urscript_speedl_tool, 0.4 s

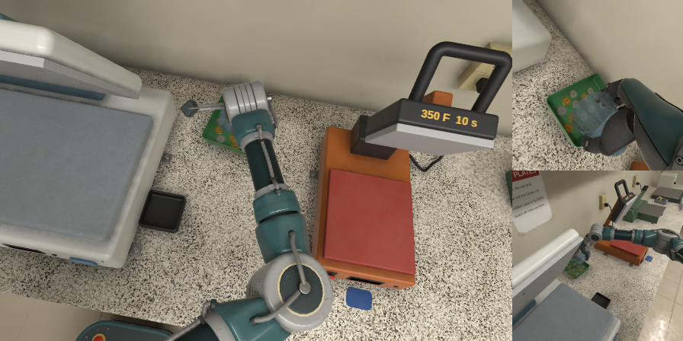R -2 666 469, 4 100 0, -12 1 99, 64, tips 15 9 124, 21 87 126, 4 89 126, -12 89 122, -27 86 110. Camera 798, 7 89 45, 100 -7 0

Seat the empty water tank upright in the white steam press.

speedl(in_tool([0.161, -0.203, -0.040, -0.01, 1.15, 0.02]), a=5)
rq_move(125)
set_thumb([0.000, 0.000, 0.000])
set_index([0.000, 0.000, 0.000])
set_middle([0.000, 0.000, 0.000])
set_ring([0.000, 0.000, 0.000])
set_little([0.000, 0.000, 0.000])
